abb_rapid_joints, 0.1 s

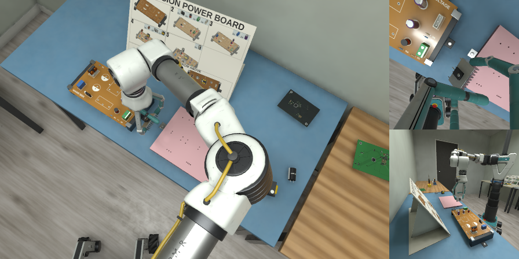R joints 100 43 -116 79 -80 71 -24, 597 -232 104, 0 0 -100, -53 -85 0, 73, tips 0 54 154, 34 19 199, -31 19 200. Torso joints 353. Base. Camera 236 -358 983, 34 -4 -94, -3 -100 3
MoveAbsJ [100.3,42.7,-116.4,79.3,-80.1,71.0,-24.3], vmax, fine, tool0;
g_MoveTo 73.5;
Set_thumb [0.0,53.6,153.9];
Set_index [34.4,19.0,199.4];
Set_middle [-31.2,19.1,200.0];
Set_torso [352.9];
Set_base [0.0,0.0,0.0];

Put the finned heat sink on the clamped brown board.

MoveAbsJ [100.0,28.9,-117.2,71.7,-83.3,78.1,-42.2], vmax, fine, tool0;
g_MoveTo 58.4;
Set_thumb [0.0,53.7,153.8];
Set_index [30.4,18.1,198.8];
Set_middle [-26.2,18.2,199.3];
Set_base [0.1,0.0,0.0];
